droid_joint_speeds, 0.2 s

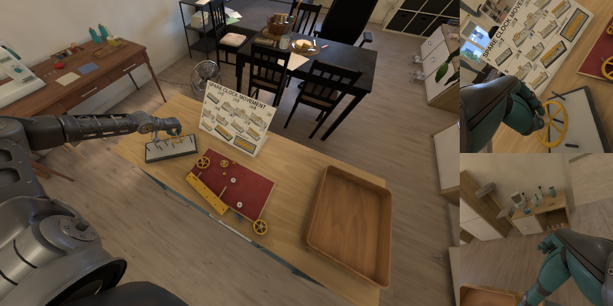R joints -56 10 68 144 54 -58 86, 254 -553 293, 78 25 -57, 9 -95 -29, 96, tips 15 -12 123, 21 106 124, 4 106 125, -13 107 122. L joints 4 94 -39 95 74 -15 0, 470 592 125, 9 23 -97, -97 25 -4, 3, tips 15 -36 124, 24 -53 125, 6 -53 125, -10 -43 56. Torso joints 418. Base. Head 36 59. Camera 215 40 787, 42 31 -85, 59 -81 0

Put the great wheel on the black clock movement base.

[0.00, 0.00, 0.00, 0.00, 0.00, 0.00, 0.00, 0.00, 0.000, 0.000, 0.000, 0.000, 0.000, 0.000, 0.000, 0.000, 0.000, 0.000, 0.000, 0.000, 0.02, -0.06, 0.00, 0.00, -0.27, -0.01, 0.20, 1.00, 0.000, 0.000, 0.000, 0.000, 0.000, 0.000, 0.000, 0.000, 0.000, 0.000, 0.000, 0.000, 0.000, 0.000, 0.000, 0.00, 0.00, 0.00]
